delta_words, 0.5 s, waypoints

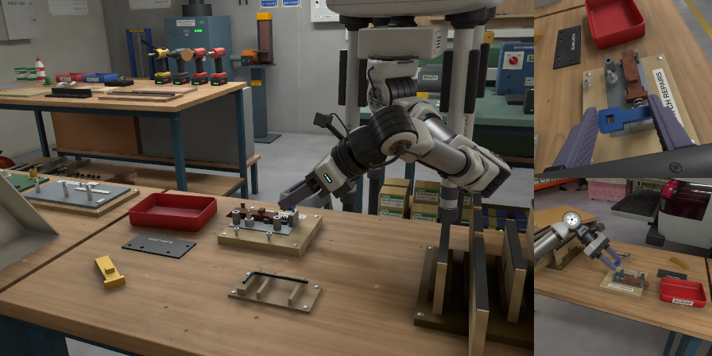R 34 320 793, -73 61 31, 38 -1 92, 53. Base. Camera 404, -1 33 94, 100 4 0

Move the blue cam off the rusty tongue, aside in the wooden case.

R right 22 down 43 near 9 tipaway 0 close 8 B500500500
